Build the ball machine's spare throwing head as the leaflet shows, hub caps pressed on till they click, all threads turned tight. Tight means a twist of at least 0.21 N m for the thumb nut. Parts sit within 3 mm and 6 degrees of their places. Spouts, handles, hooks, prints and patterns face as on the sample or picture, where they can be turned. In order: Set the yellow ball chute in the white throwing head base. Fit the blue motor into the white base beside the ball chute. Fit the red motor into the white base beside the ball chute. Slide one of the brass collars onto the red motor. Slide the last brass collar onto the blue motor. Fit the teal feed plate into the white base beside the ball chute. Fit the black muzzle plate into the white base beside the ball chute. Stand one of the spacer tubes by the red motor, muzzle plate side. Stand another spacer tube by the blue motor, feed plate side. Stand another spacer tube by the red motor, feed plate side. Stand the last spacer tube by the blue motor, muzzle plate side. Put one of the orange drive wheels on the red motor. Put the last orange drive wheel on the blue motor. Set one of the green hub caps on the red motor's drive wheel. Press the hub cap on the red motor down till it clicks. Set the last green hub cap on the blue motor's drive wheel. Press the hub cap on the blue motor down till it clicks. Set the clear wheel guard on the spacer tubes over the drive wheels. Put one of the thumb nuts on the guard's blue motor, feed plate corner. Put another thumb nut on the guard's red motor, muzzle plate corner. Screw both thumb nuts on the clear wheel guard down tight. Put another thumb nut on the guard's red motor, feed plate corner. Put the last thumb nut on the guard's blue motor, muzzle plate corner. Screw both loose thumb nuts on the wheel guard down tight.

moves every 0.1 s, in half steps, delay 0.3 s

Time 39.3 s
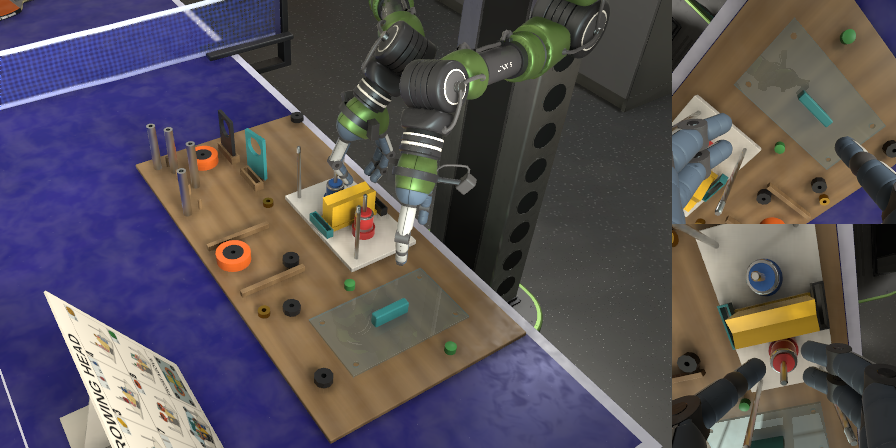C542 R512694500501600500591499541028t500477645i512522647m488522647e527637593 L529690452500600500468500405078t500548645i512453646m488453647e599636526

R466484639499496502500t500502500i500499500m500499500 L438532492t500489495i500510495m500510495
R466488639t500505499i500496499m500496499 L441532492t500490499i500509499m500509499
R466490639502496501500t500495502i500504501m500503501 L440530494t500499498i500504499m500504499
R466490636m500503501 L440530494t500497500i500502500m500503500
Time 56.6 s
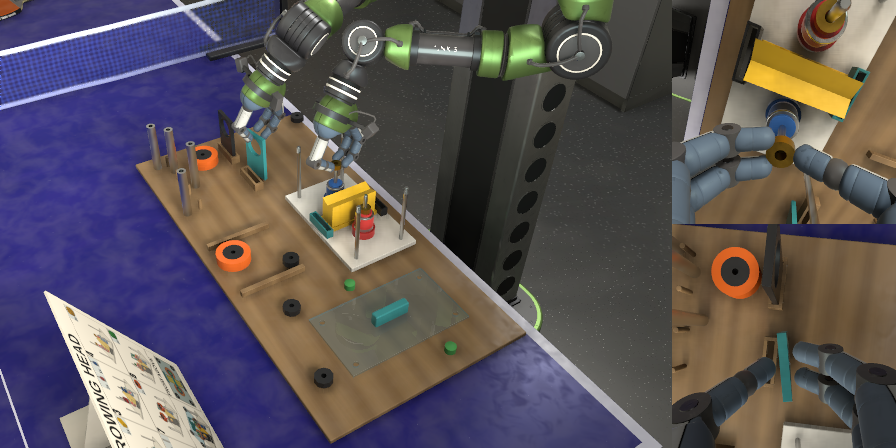C542 R464701537480596521573500568013t500485645i512515646m488515646e530637613 L502703511501600501432502426013t500515628i512485630m488485630e598637512

Rt500499500i500496500m500495500
Rt500503498i500498499m500498499
Rt500510495i500494497m500494497
Rt500517492i500491496m500490495
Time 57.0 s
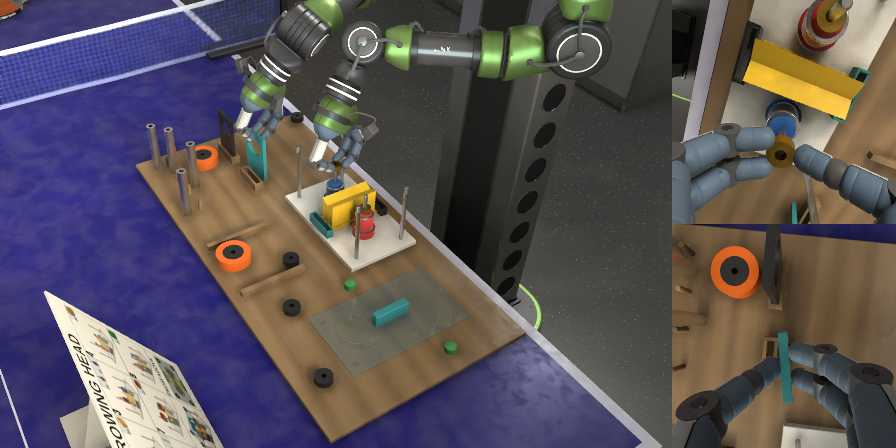C542 R464701537480596521573500568005t500490646i512512647m488511647e530637613 L502703511501600501432502426013t500515628i512485630m488485630e598637512

Rt500517492i500489495m500488495 L502500501
Rt500515493 L502508501
Ri500488495 L502516501
L502528501
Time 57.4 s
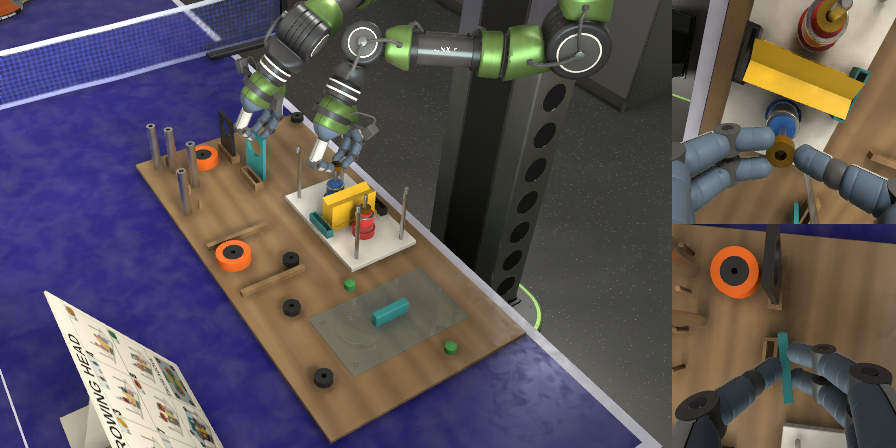C542 R464701538480596521573500568002t500491644i512511646m488511646e530637613 L502703511501600501432502426013t500515628i512485630m488485630e598637512

L502536501
L502536501
L502528501t500499501i500502499m500503499
L502518501
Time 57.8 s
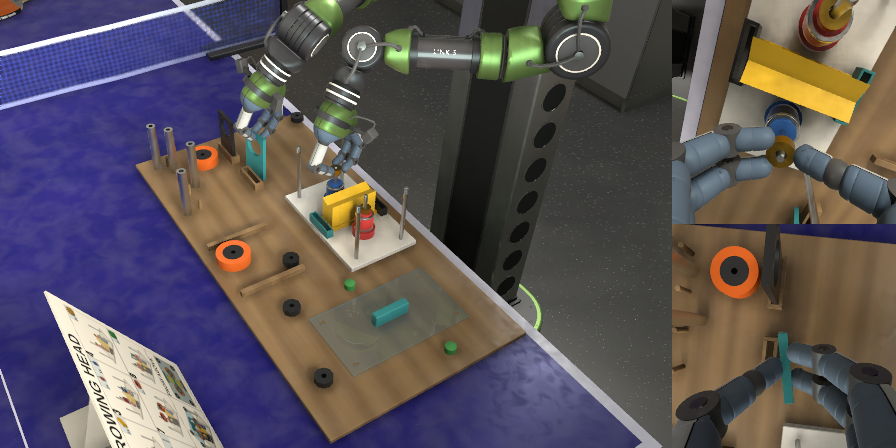C542 R464701538480596521573500568002t500491644i512511646m488511646e530637613 L502705511502600501432502426013t500515628i512485630m488485630e598637512

L502512501
Lt500497499i500503499
Li500502499
Lt500498499m500502499
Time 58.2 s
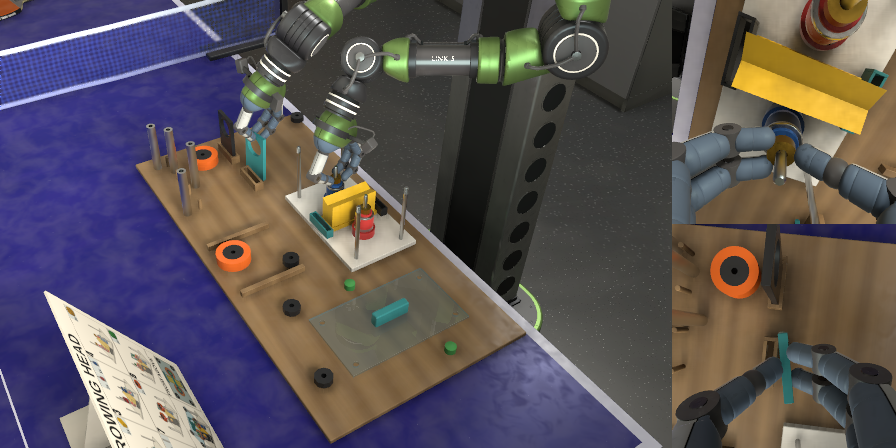C542 R464701538480596521573500568002t500491644i512511646m488511646e530637613 L502710512502600501432502426014t500516630i512485630m488485630e597637512

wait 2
Lt500499500i500501500m500501500
L503500500500502500500t500499500i500501500m500501500
Lt500502500i500498500m500498500
L503498500t500503500i500497500m500497500
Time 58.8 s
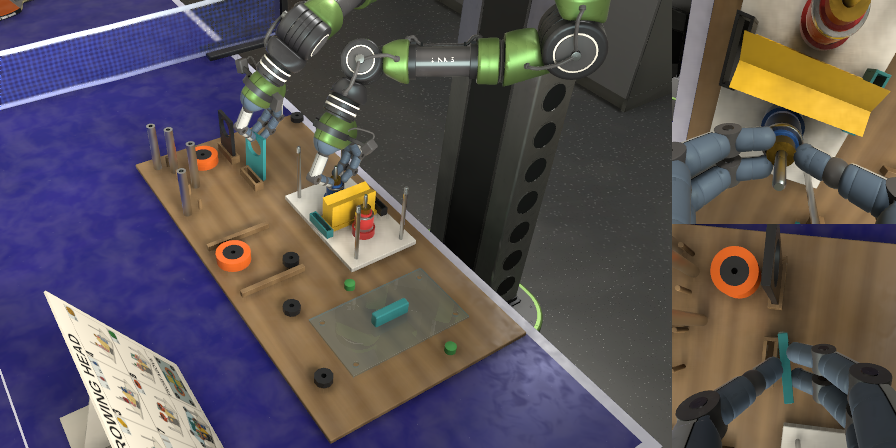C542 R464701538480596521573500568002t500491644i512511646m488511646e530637613 L502711512501600501432502426013t500516629i512485630m488485630e597637512

L502484501t500504500i500496500m500496500
R502496501 L506468500t500501500i500500499m500500499
R502484501t500514493m500487494 L521442491500496500500t500501500i500499500m500499500
R504466498 L541426482500490500500t500501500
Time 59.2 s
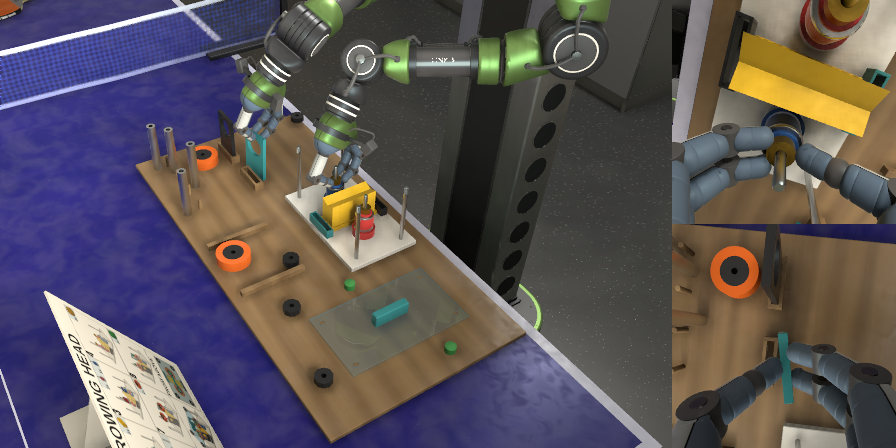C542 R464701538480596521573500568002t500491644i512511646m488511646e530637613 L502711511502600501432502427015t500517630i512484630m488484631e597637512

R513438488 L573424467500484500500
R525418471503502500500 L597432457499478502500
R544418443503506500500 L616446446499474502500
R563432417504512498500 L623454442499472502500
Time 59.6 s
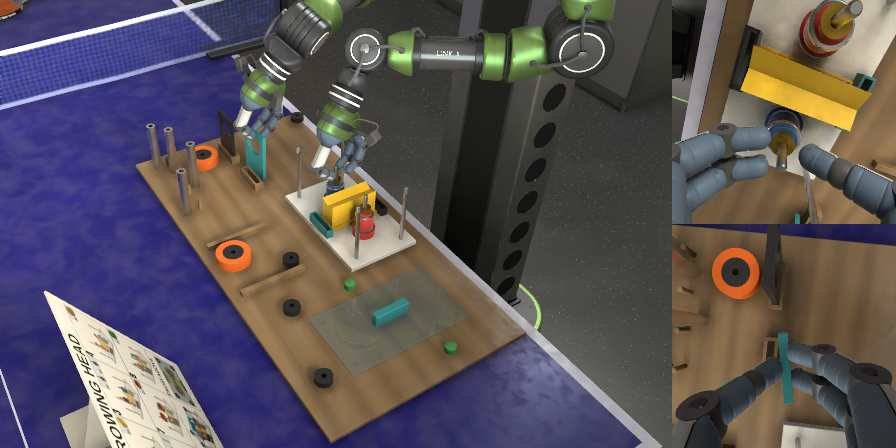C542 R464700538480596521573500568002t500491644i512511646m488510646e530637613 L504704510501600501433502426020t500519630i512482630m488482630e600636512

R578448396504514498500 L626458441497472500500
R586460387505516497500 L626460441497472500500
R588466384505516497500 L626460441497472500500
R587470385505516497500 L622462443498474499500
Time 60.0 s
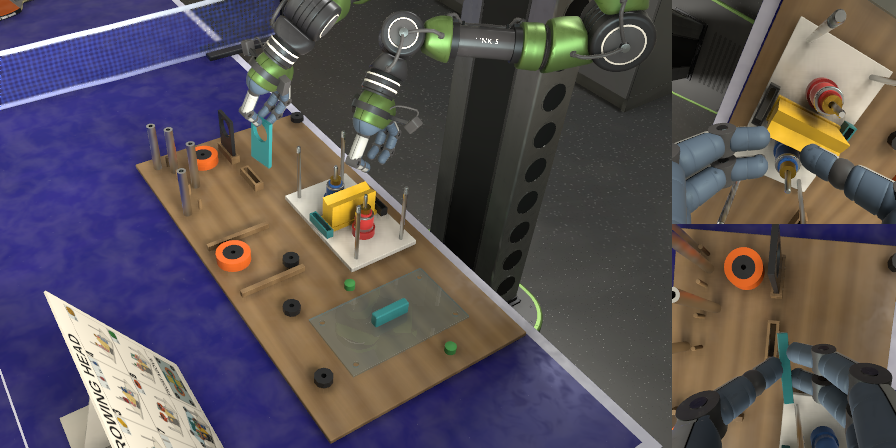C542 R469688531481595523575499566002t500491644i512511646m488510646e527638609 L520695503500600501443501418021t500520630i512482630m488482630e616632512

R586486387505516497500 L611466450498476499500
R581506393504514498500 L593470458498480499500
R565536414503512497500 L571476469497484500500
R546556439 L549482479499488502500
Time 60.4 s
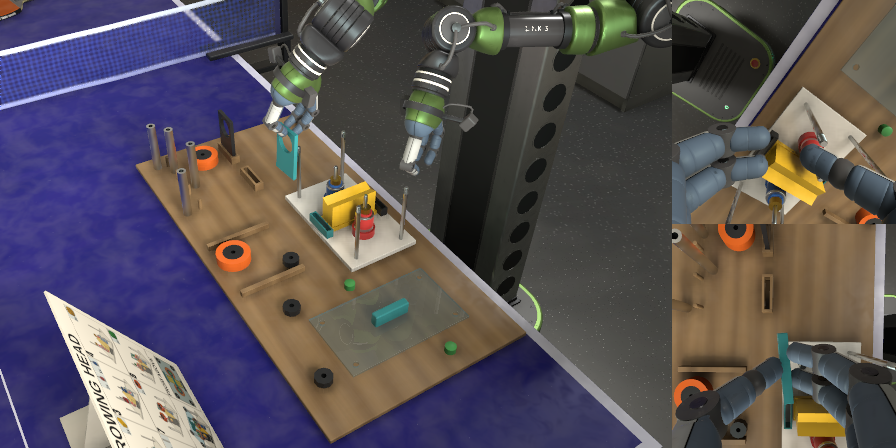C542 R482682513484595527580497560002t500491644i512511646m488510646e523636592 L540689493500600500456500410021t500520630i512482630m488482630e633624520

R524560468 L529490488
R510550488498502499500
R504532498
hold
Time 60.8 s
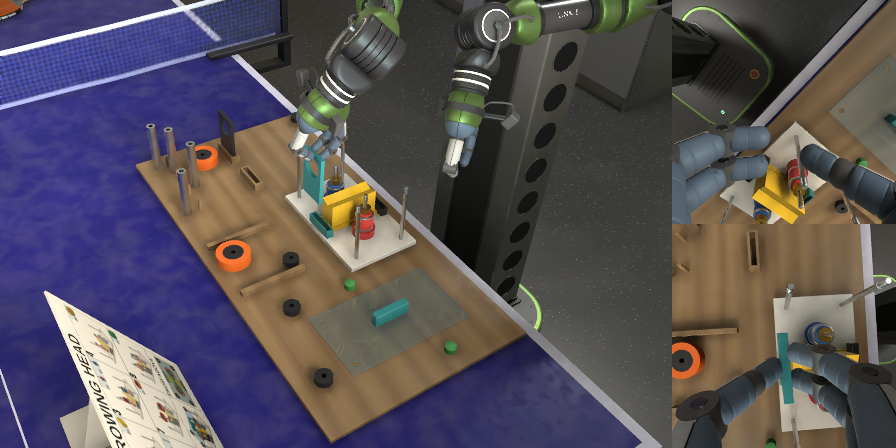C542 R493686498487594530584494554002t500491644i512511646m488510646e524632576 L553684487500600500465500406021t500520630i512482630m488482630e639618534

hold
hold
hold
hold
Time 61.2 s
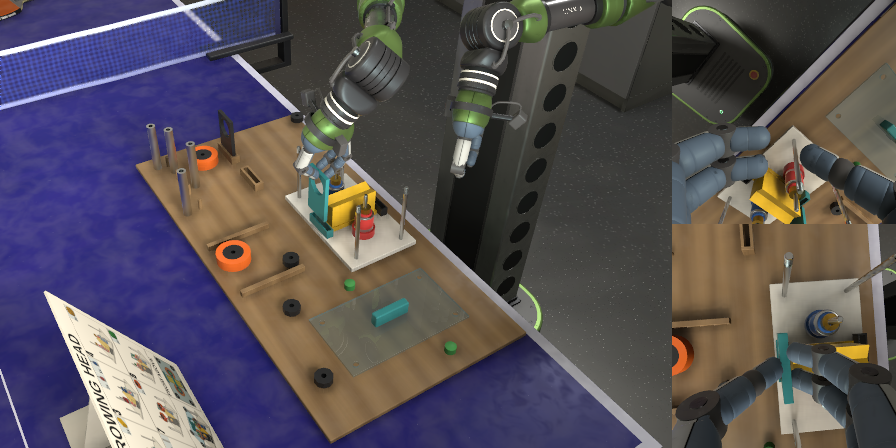C542 R495692496488594530584494553002t500491644i512511646m488510646e524631574 L554684486499600500466500406021t500520630i512482630m488482630e639617538

Rt500513494i500487494
hold
R499498504 L499498504
hold
hold
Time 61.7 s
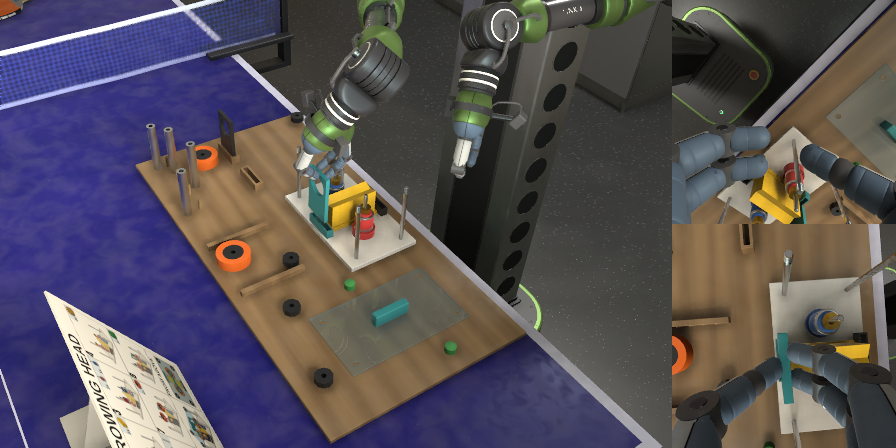C542 R495693496488595530584494553002t500491644i512511646m488510646e524631574 L554684486499600500466500406021t500520630i512482630m488482630e639617538

hold
R504500493499502502500
R507502485499504502500
R507504482
R508506488
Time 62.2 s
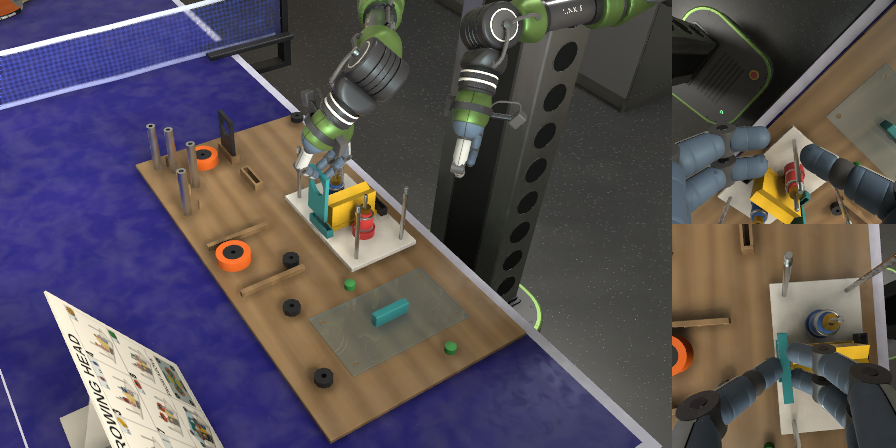C542 R495693496488595530584494553002t500491644i512511646m488510646e524631574 L554684486499600500466500406021t500520630i512482630m488482630e639617537

R504510495
R503510500
R499508504
R498506506
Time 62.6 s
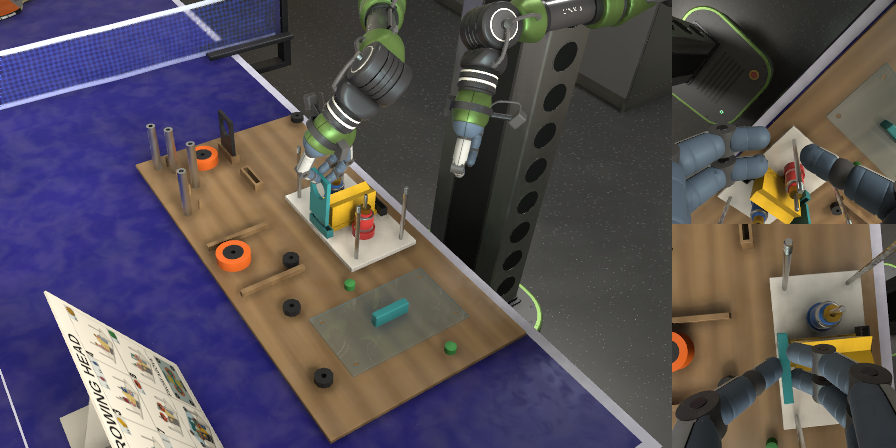C542 R496693494488595530585495552002t500491644i512511646m488510646e524630572 L554684486499600500466500406021t500520630i512482630m488482630e639617537

R498506506500496500500
R499506504500494500500
R500506503502500501500
R502506501502508501500 L499500502
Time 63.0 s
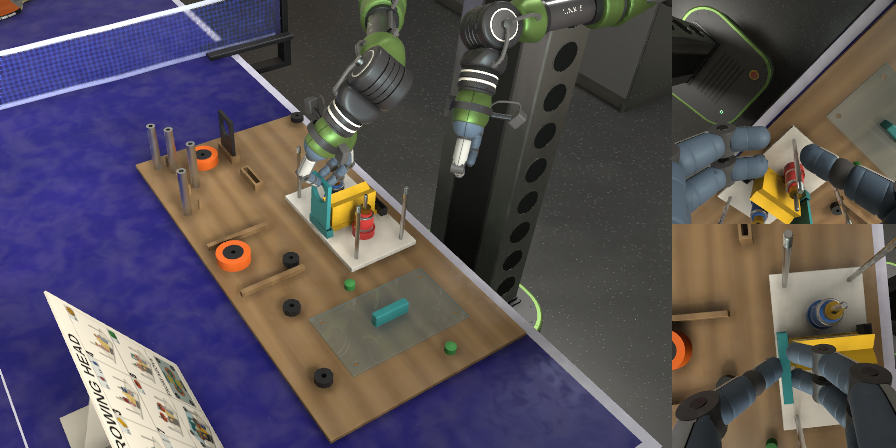C542 R496695493488595530585495552002t500491644i512511646m488510646e524630571 L554684486499600500466500406021t500520630i512482630m488482630e639617537

R503506500503506503500
R503506497506498502500
R505506494506496502500
R506504492506498502500
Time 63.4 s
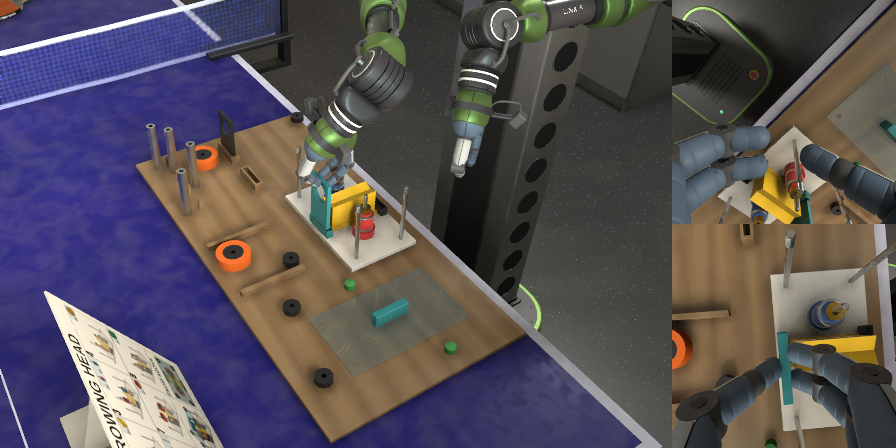C542 R496695493487595530585495552002t500491644i512511646m488510646e524630571 L554684486499600500466500406021t500520630i512482630m488482630e639617537

hold
R504508498502502501500
R499512504498502499500
R497516510497500497500
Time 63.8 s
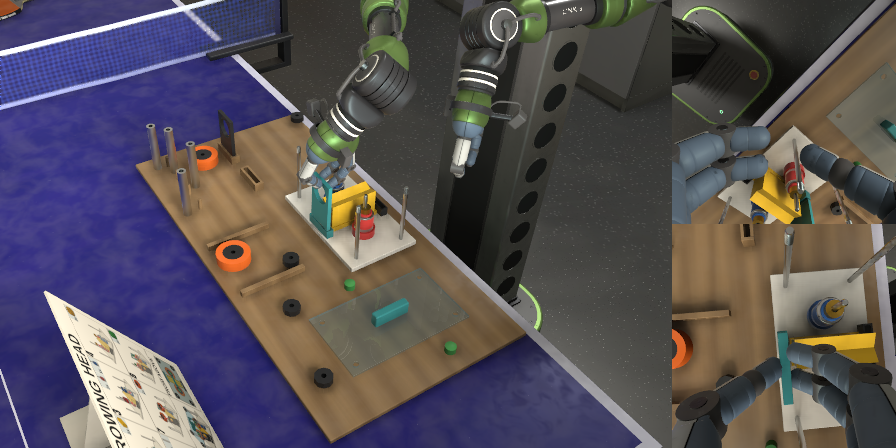C542 R496695492486594532585495552002t500491644i512511646m488510646e524629568 L554684486499600500466500406021t500520630i512482630m488482630e639617537

R495516512497500497500
R498514509497500497500
hold
hold
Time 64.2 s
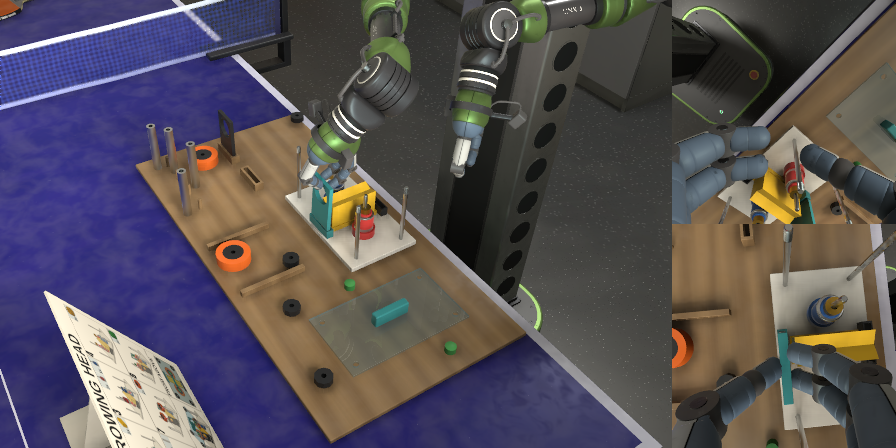C542 R496695492486593533586495552002t500491644i512511646m488510646e524629568 L554684486499600500466500406021t500520630i512482630m488482630e639617537

hold
hold
Lt500507506i500493506m500493506
Lt500524516i500476516m500476516
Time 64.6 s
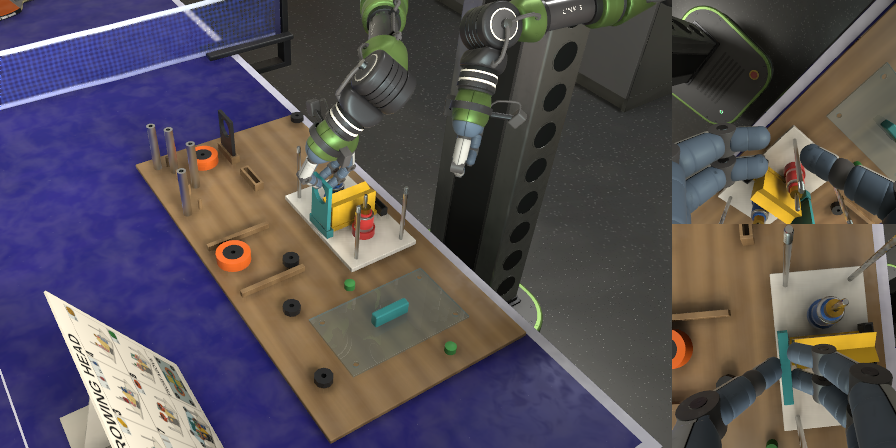C542 R496695492486594531585495552002t500492644i512511646m488510645e524629569 L554684487499600500466500406021t500520630i512482630m488482630e639617537

Lt500543516i500457516m500457516
Lt500543509i500454508m500454508
hold
Lt500515498i500485498m500485498
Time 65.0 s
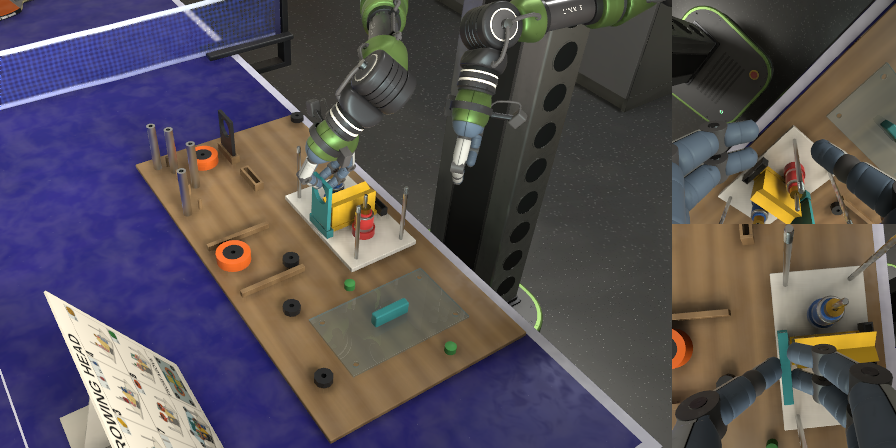C542 R496695492486594531585495552002t500492644i512511646m488510645e524629569 L554684487499600500466500406039t500529638i512473639m488473639e639617537

hold
hold
R500506506
R500498506
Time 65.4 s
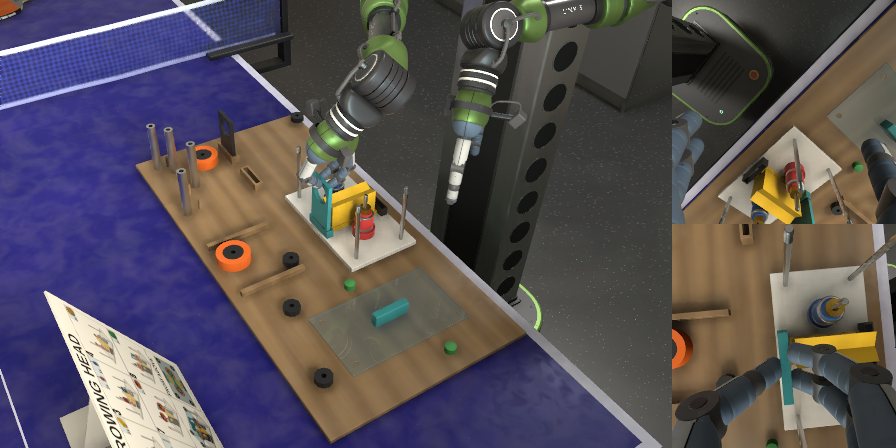C542 R496695492486594531585495552002t500492644i512511646m488510645e524629569 L554684487499600500466500406126t500573646i512427647m488427647e639617537

R499492504
R499486504
R495486509
R493490515498500499500
R490494521
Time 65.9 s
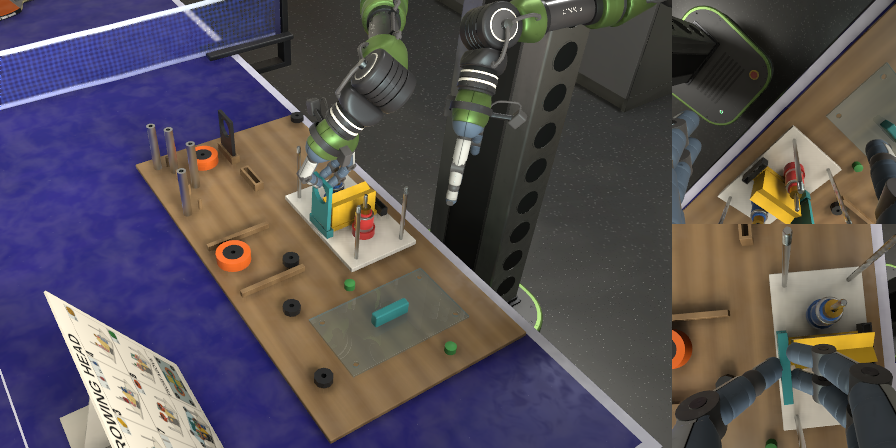C542 R496695493487594531585495552002t500491644i512511646m488510646e524630570 L554684486499600500466500406126t500575646i512426646m488426647e639617537

R490498521
R493498515497500500500
hold
hold
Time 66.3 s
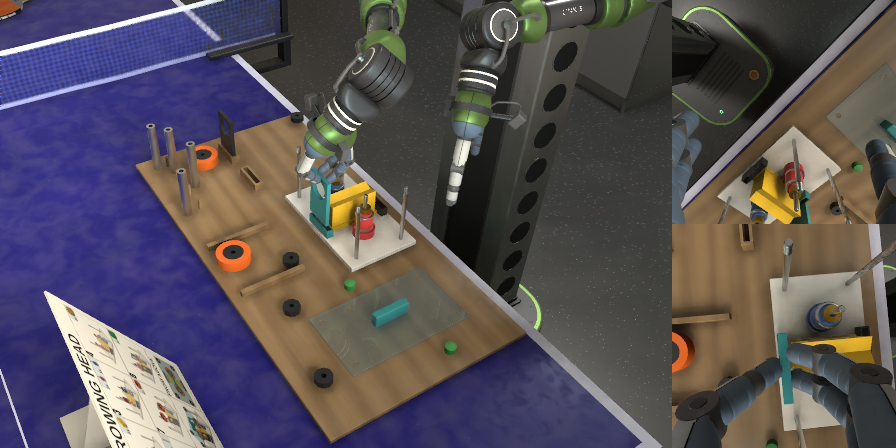C542 R495693494487594531585495552002t500491644i512511646m488510646e524630572 L554684486499600500466500406126t500575646i512426646m488426647e639617537

R500500503500500500500
hold
hold
hold
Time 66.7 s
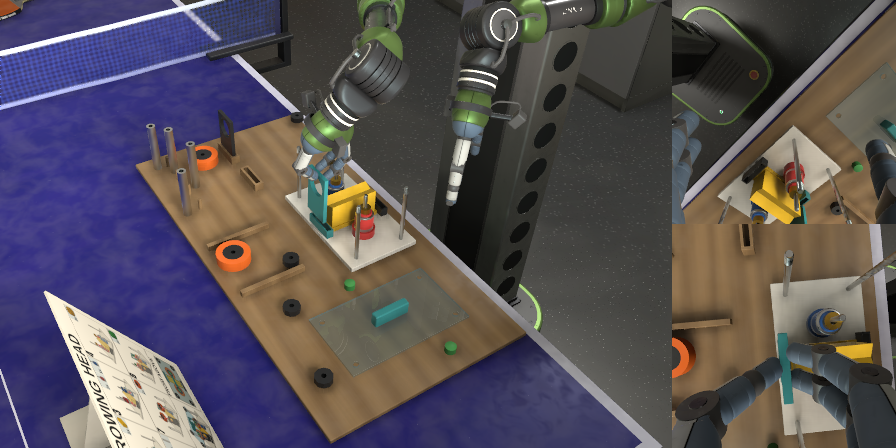C542 R494693496487595530585495552002t500491644i512511646m488510646e524631574 L554684486499600500466500406126t500575646i512426646m488426647e639617537

R505500494
R509502487499500502500
R510504485
R509506489
R504508495
R500508500
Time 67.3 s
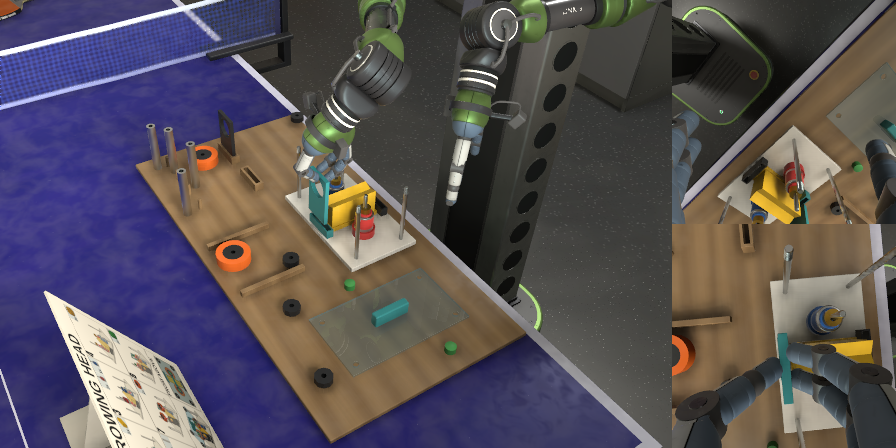C542 R495693495487594530585495552002t500491644i512511646m488510646e524631573 L554684486499600500466500406126t500575646i512426646m488426647e639617537

R499508504
R498506506t500512495i500487494
R498506506500496500500
R499506504500494500500
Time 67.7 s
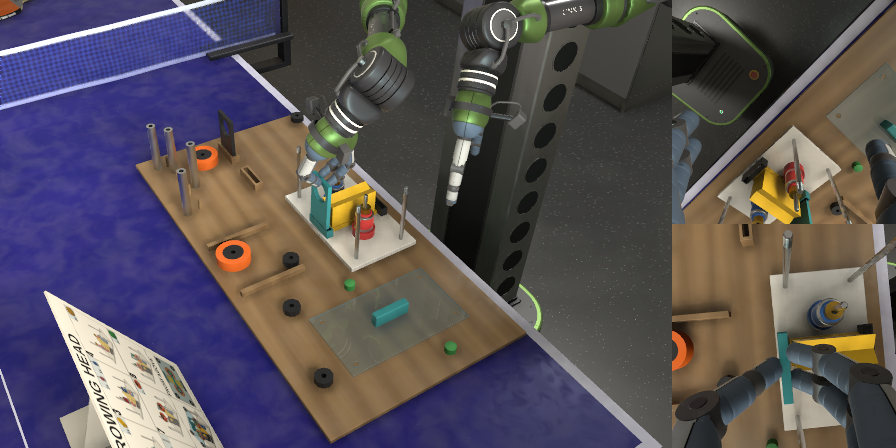C542 R496695493487594530585496552002t500491644i512511646m488510646e524630571 L554684486499600500466500406126t500575646i512426646m488426647e639617537

R500508503500500500500
R502508501502508501500
R503508500503504503500
R504508498503498503500
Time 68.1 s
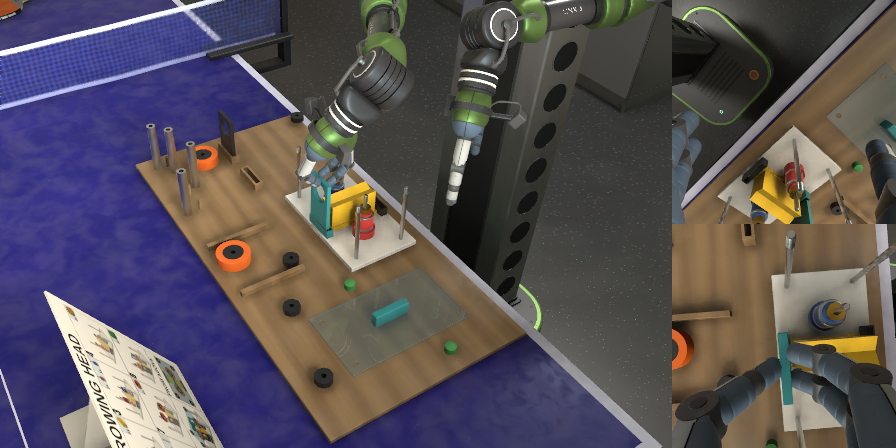C542 R496695493486595529585496553002t500491645i512510645m488510646e524630572 L554684486499600500466500406126t500575646i512426646m488426647e639617537

R507506495506496502500
R508504494506498502500
R507506495
R504510498
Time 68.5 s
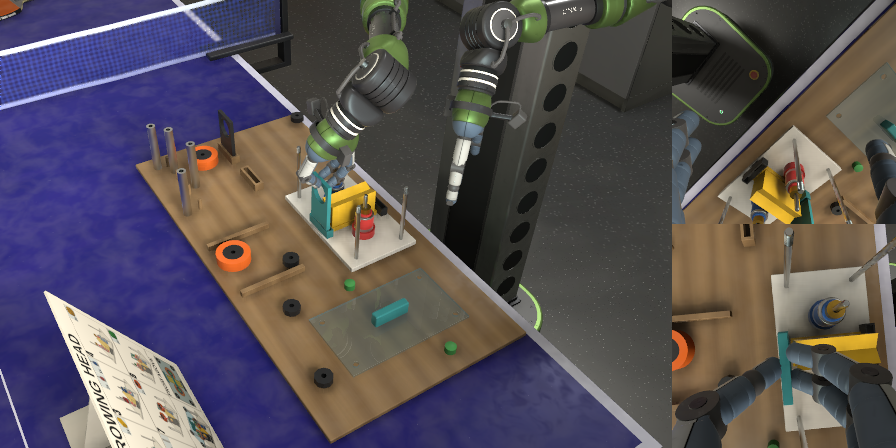C542 R496695493485594530585497552002t500491645i512510645m488510645e524630570 L554684486499600500466500406126t500575646i512426646m488426647e639617537

R499512504498502499500
R497516510495502496500
hold
hold
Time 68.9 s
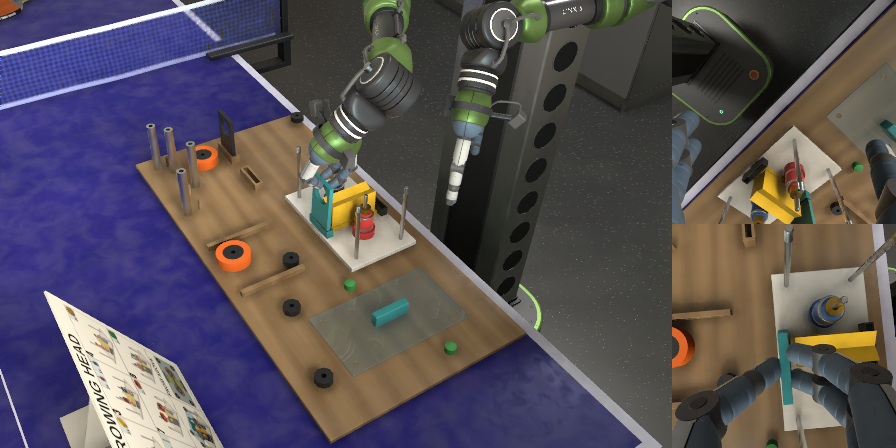C542 R497695492484593533585496552002t500491645i512510645m488510645e525629568 L554684486499600500466500406126t500575646i512426646m488426647e639617537

hold
hold
hold
R502506504
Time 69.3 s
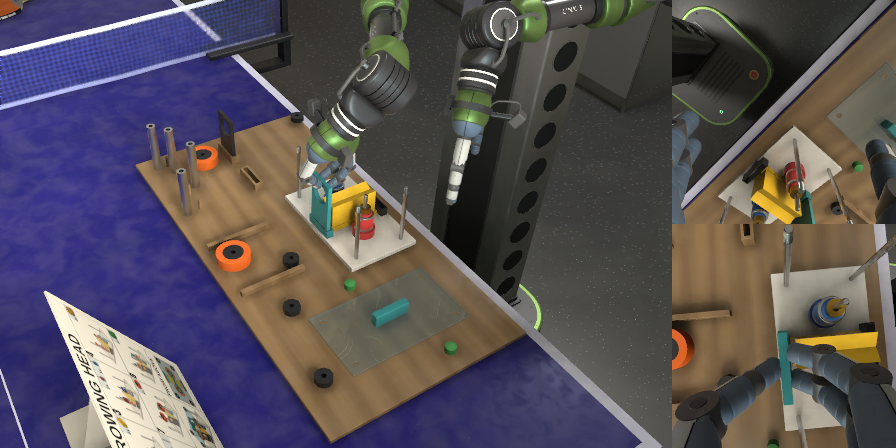C542 R496695492485594531585496552002t500491645i512510645m488510645e524629569 L554684487499600500466500406126t500575646i512426646m488426647e639617537

R502498504
R502492504
R499488504
R495488509
R493490515498500499500
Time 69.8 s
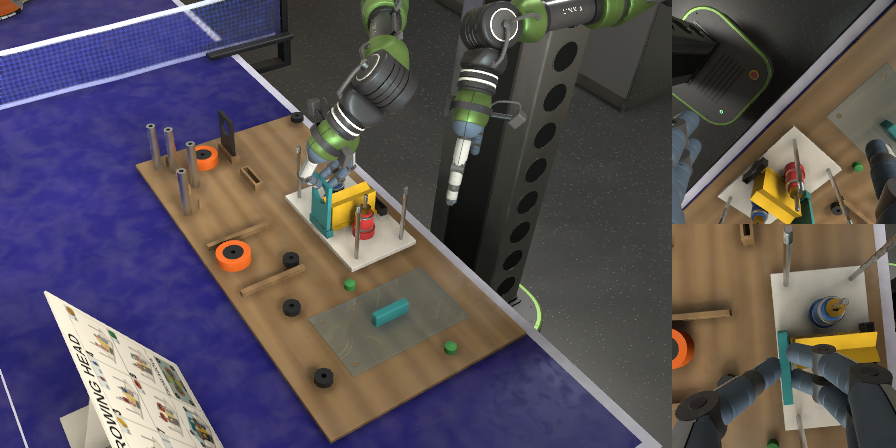C542 R496695493486594531585496552002t500491645i512510645m488510645e524630570 L554684487499600500466500406126t500575646i512426646m488426647e639617537

R490494521
R490496521496500499500
R491498516
hold
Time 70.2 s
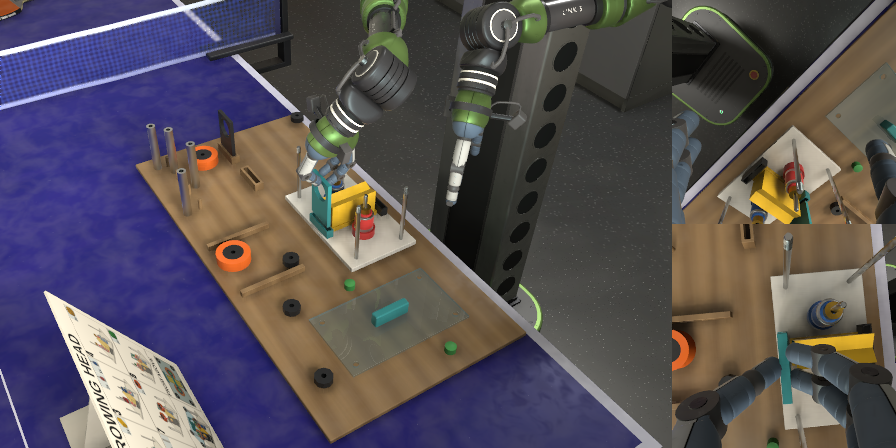C542 R496693493486594531585496552002t500491645i512510645m488510646e524630571 L554684486499600500466500406126t500575646i512426646m488426647e639617537

hold
hold
hold
R506500492500498500500
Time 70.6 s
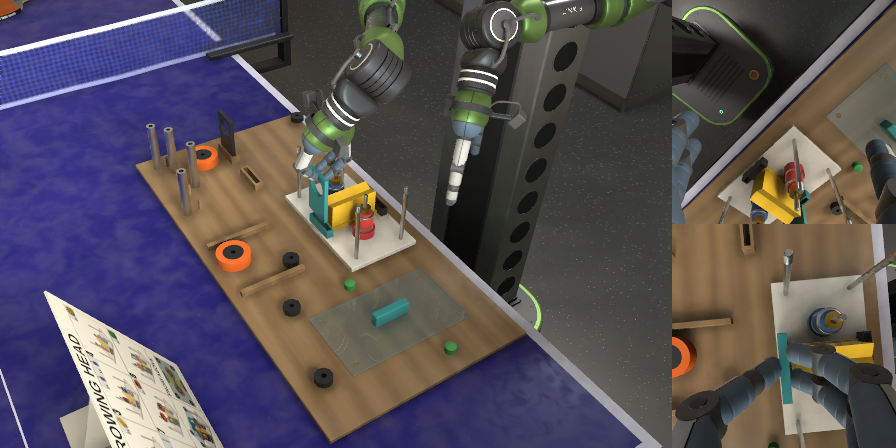C542 R494693496486595529585496552002t500491645i512510645m488510646e524631574 L554684486499600500466500406126t500575646i512426646m488426647e639617537

R512502486
R513502485
R508506491
R504508495
R500510500
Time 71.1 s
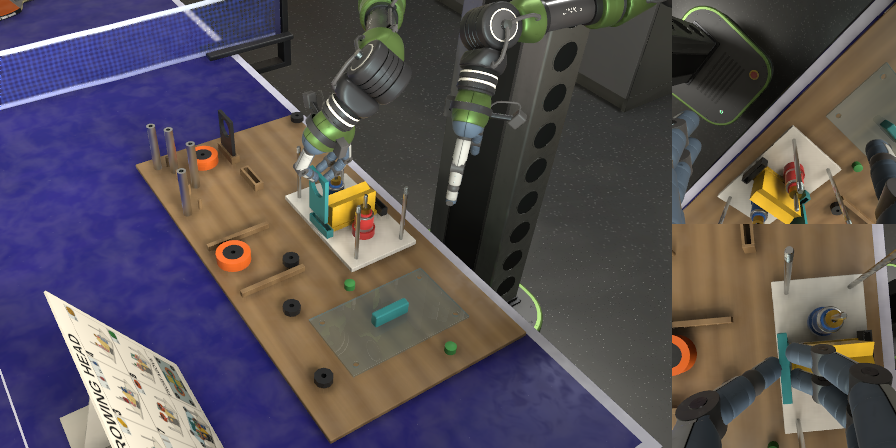C542 R495693495486595529585496552002t500491645i512510645m488510646e524631573 L554684486499600500466500406126t500575646i512426646m488426647e639617537

R499508504
R496506507
R498504506500496500500
R499504504500494500500
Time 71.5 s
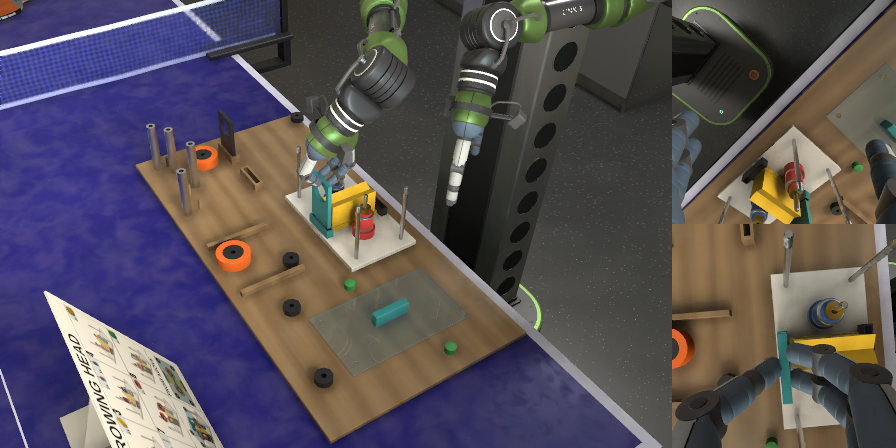C542 R496694493486595529585496553002t500491645i512510645m488510646e524630572 L554684486499600500466500406126t500575646i512426646m488426647e639617537

R502504501500500500500
R502504501502508501500
R503504500503506503500
R503502497505498504500
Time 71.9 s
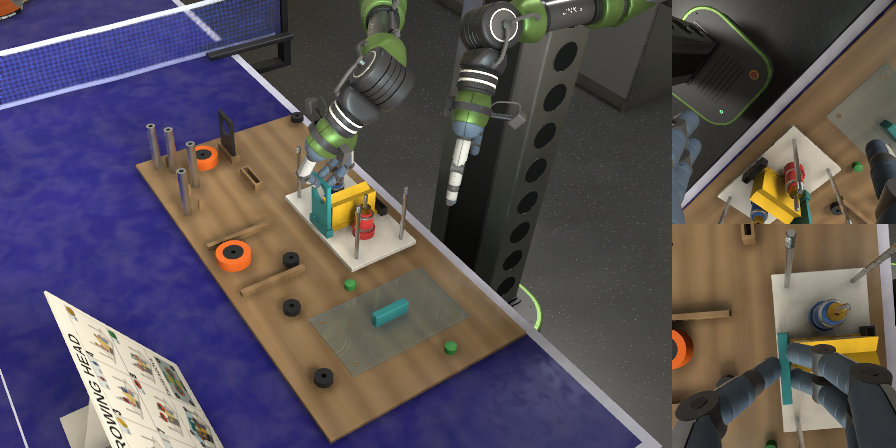C542 R496695494486595529584496554002t500491645i512510645m488510645e524631572 L554684486499600500466500406126t500575646i512426646m488426647e639617537

R505502494506496502500
R506500492506498502500
R505500494
R504502498502502501500
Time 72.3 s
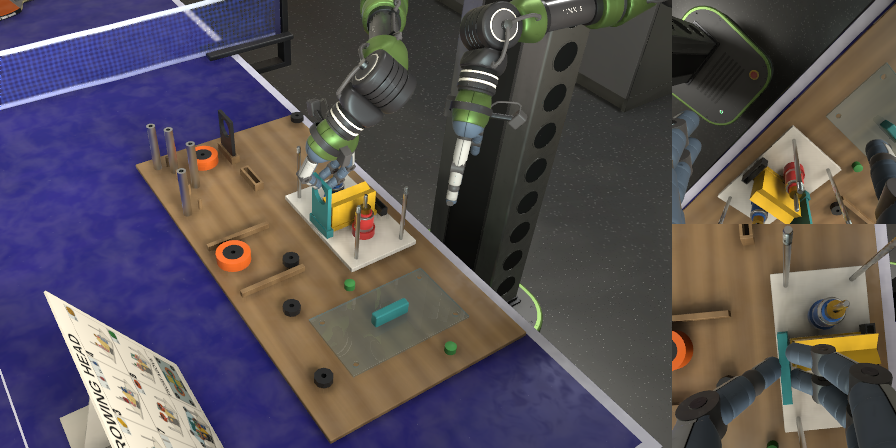C542 R496695493485594530585497552002t500491645i512510645m488510645e525630571 L554684486499600500466500406126t500575646i512426646m488426647e639617537

R500504503497502500500
R498506509494502498500t500514494i500488495
R497506510
R496502507497500497500
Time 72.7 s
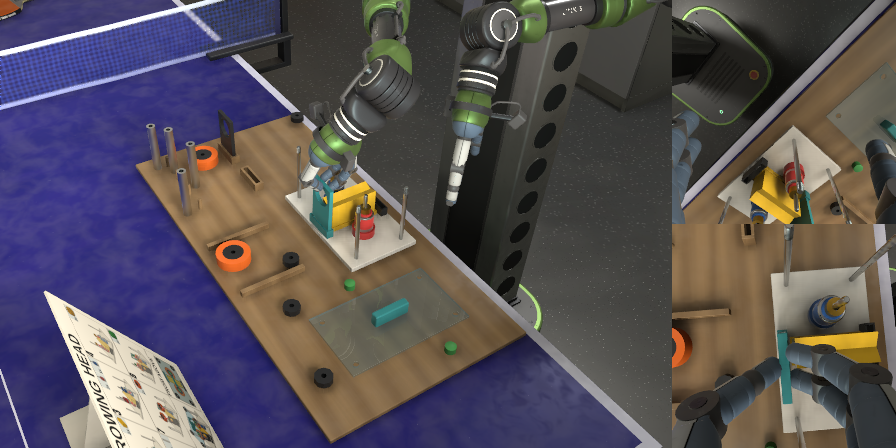C542 R497696492484593533585496553002t500491645i512510645m488510646e525629568 L554684486499600500466500406126t500575646i512426646m488426647e639617537

hold
hold
hold
R499504504498500499500
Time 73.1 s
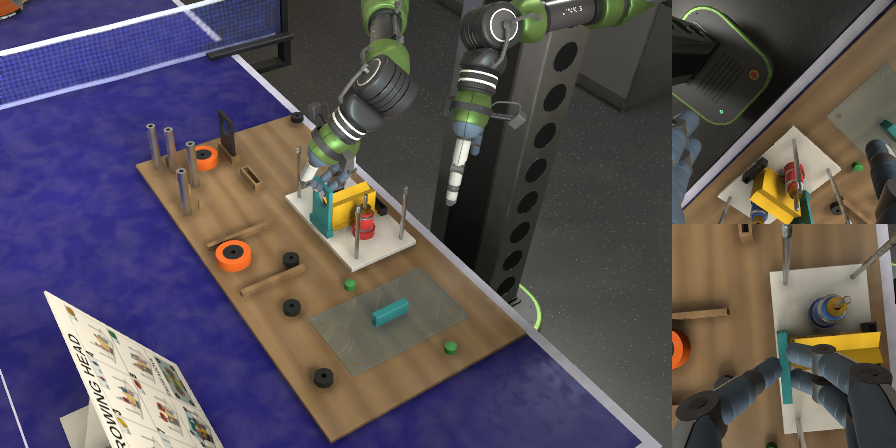C542 R496697493485594531585496552002t500491645i512510645m488510646e525630570 L554684486499600500466500406126t500575646i512426646m488426647e639617537

R498508506497500497500
R496512507
R498512506
hold
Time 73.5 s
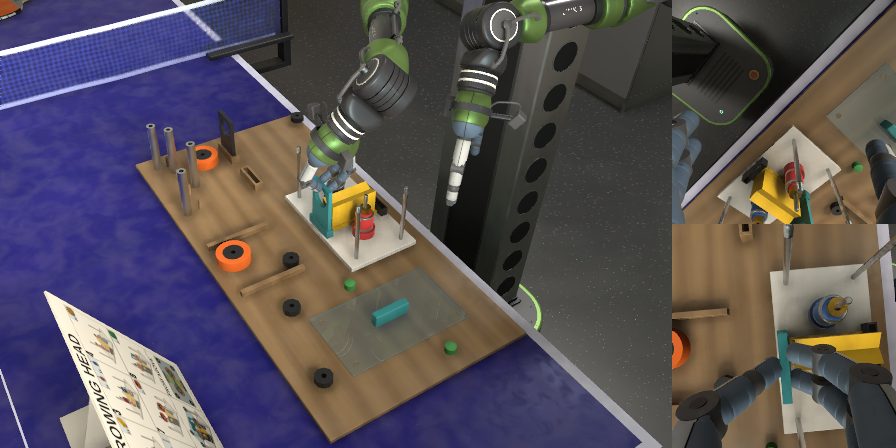C542 R496697493486594530585496552002t500491645i512510645m488510646e525630570 L554684486499600500466500406126t500575646i512426646m488426647e639617537

R500504503
hold
hold
Rt500507497i500494497m500494497
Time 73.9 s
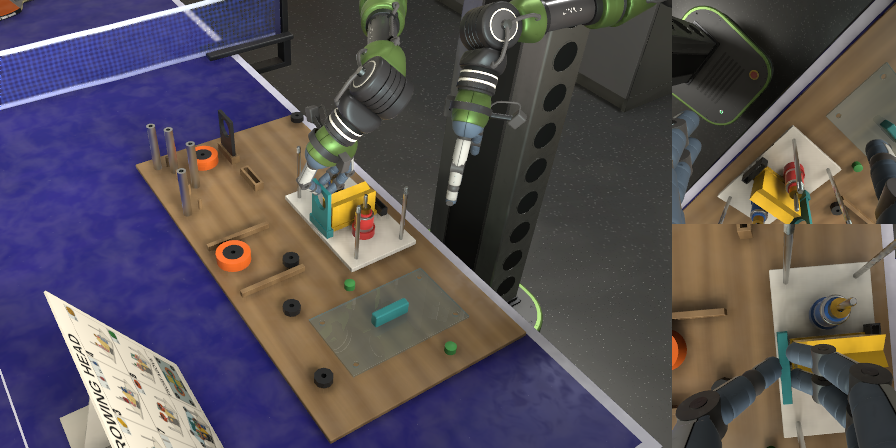C542 R496699493487595529585496552002t500491645i512510645m488510646e524630571 L554684486499600500466500406126t500575646i512426646m488426647e639617537

R500498503t500499500i500499500m500499500
Rt500498500i500501500m500501500
Rt500498500i500503500m500503500
Rt500497500i500504500m500504500
Rt500497500
Rt500496500
R500496503t500497500m500501500
R500484503t500497500m500501500
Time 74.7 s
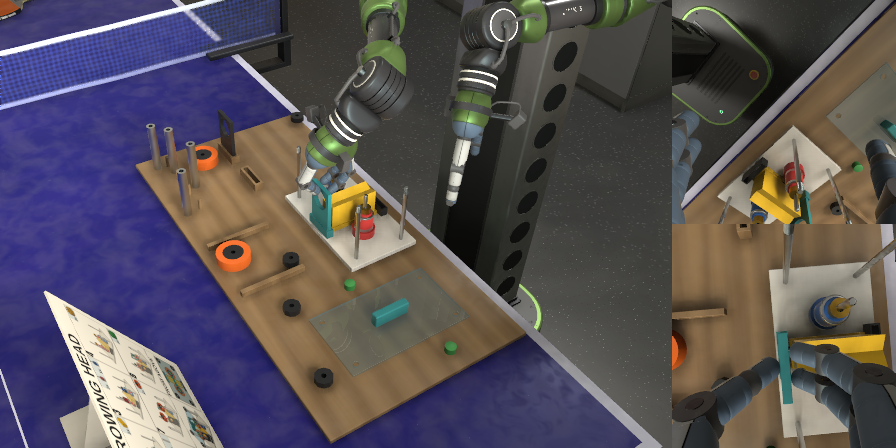C542 R496699493487595529585496552007t500488645i512513646m488512646e524630571 L554684486499600500466500406126t500575646i512426646m488426647e639617537

R501466508t500495500i500504500m500504500 L499498504t500496500i500505500m500504500
R498444533496504499500i500504501m500504501 L488500511498502499500t500488500i500512500m500512500
R498432564493508499500 L472502521498506499500i500512500m500512500
R496442604490514497500 L445504537500510500500t500490499i500511499m500511499
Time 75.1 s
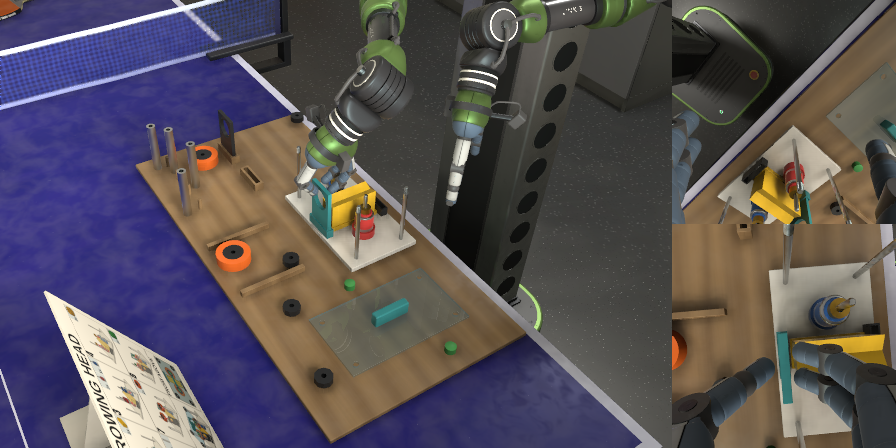C542 R496698493487595529585496552014t500484645i512515646m488515646e524630571 L554684486499600500466500406126t500575646i512426646m488426647e639617537

R497460631488518495500m500501500 L422504552500514500500t500490500i500511500m500511500
R497478649487520494500 L415504557500514500500t500489500i500512500m500511500
R497486658487522494500 L421504553500514500500t500488500i500512500m500512500
R496490659485522496500 L430504548500512500500t500489500i500512500m500512500
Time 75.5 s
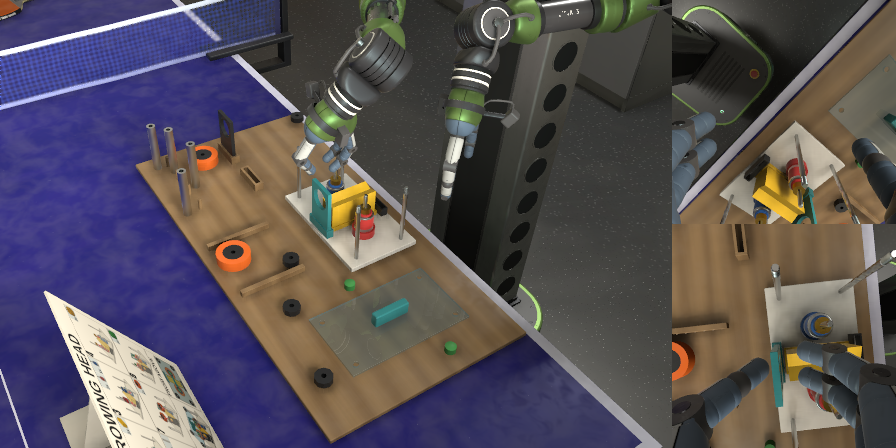C542 R496689500488596527587497550022t500480645i512519647m488518647e525634580 L551684488500600500464499407106t500563646i512440647m488440647e639619530

R496492659485522496500 L436504545500512500500t500489500i500512500m500512500
R496492659485522496500 L438504542500512500500t500489500i500512500m500512500
R499492659487522497500 L438504542500512500500t500489500i500512500m500512500
R497492658486522498500 L437504541500512500500t500488500i500512500m500512500
